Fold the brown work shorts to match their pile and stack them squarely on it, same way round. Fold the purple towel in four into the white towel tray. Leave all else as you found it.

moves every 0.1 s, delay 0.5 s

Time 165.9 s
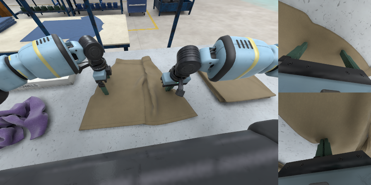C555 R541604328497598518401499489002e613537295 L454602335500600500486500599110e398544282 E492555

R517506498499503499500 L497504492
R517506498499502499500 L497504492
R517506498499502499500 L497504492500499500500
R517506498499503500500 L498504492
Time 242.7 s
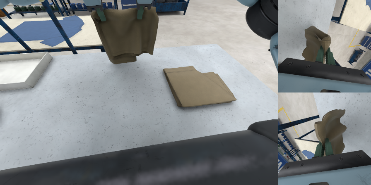C555 R503536379490585552510553416007e567509305 L460535372496585553486447584008e419515286 E492555

B493466500
B493464500
B492463500
B492462500
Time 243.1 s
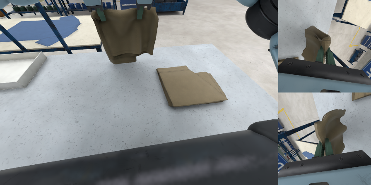C555 R503536379490585552510553416007e566509305 L460535372496585553486447584008e419515286 E492555

B492461500
B493461500
B493461500
B492462501
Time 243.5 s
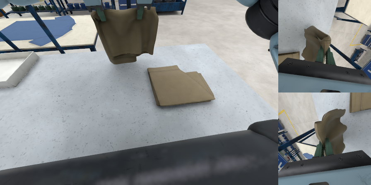C555 R502536379490585552510553416007e566509305 L460535372496585553486447584008e419515286 E492555

B492462501
R500499499 B493463500
B493465500
B493467500
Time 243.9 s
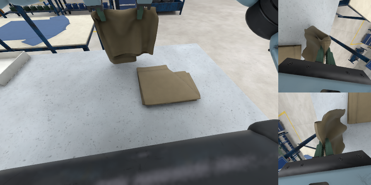C555 R502536379490585552510553416007e566509305 L460535372496585553486447584008e419515286 E492555

B494469500
B494471500
B494473500
B495475500
